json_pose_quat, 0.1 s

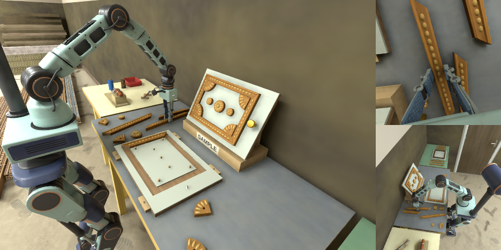R 578 89 12, 0 0 -100, -15 99 0, 28. Base. Camera 69 -837 558, 50 71 -49, 83 -56 4
{"arm": {"position": [0.578, 0.089, 0.012], "rotation": [0.002, -0.075, 0.997, 0.001], "gripper": 0.028}, "base": [0.000, 0.000, 0.000]}

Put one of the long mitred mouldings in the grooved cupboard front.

{"arm": {"position": [0.578, 0.089, 0.015], "gripper": 0.018}}
